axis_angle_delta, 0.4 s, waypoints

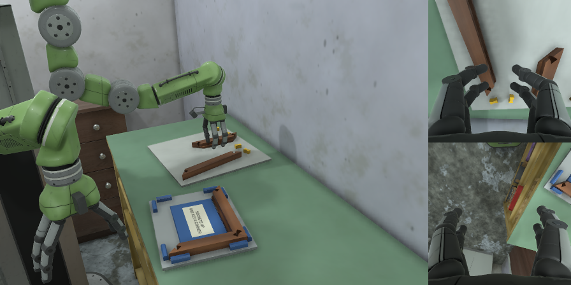R 632 -65 205, 0 0 -100, 0 100 0, 126, tips 18 -74 147, 18 74 147, -18 74 147, -18 -74 147. L 274 601 78, 0 -1 -100, -93 36 -1, 42, tips 18 29 147, 18 -29 146, -18 -28 146, -18 29 146. Base. Camera 1204 -241 653, -68 61 -42, 69 73 -5

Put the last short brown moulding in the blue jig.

right rotation: 0.42 -0.91 0.01 0.1
left position: -9.5 9.2 -1.6; rotation: 0.25 0.12 0.96 2.0; gripper: 4.2; thumb: 0.0 0.0 0.0; index: 0.0 0.1 0.0; middle: 0.0 0.1 0.0; ring: 0.0 0.0 0.0
base: 0.0 0.0 0.0
